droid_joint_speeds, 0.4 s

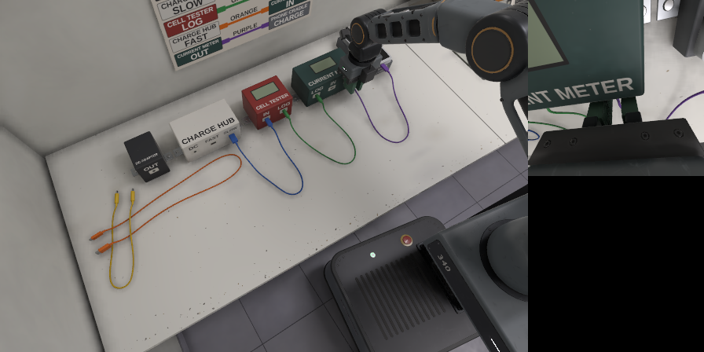R joints 86 59 72 0 50 -2, 103 -556 49, -1 3 -100, -99 -11 0, 15. Torso joints 519. Base. Camera 563 -61 793, -15 -40 -90, -93 37 -1

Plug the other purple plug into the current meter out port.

[0.00, 0.01, -0.03, 0.00, 0.01, 0.00, 0.95, 0.000, 0.000, 0.000, 0.000]
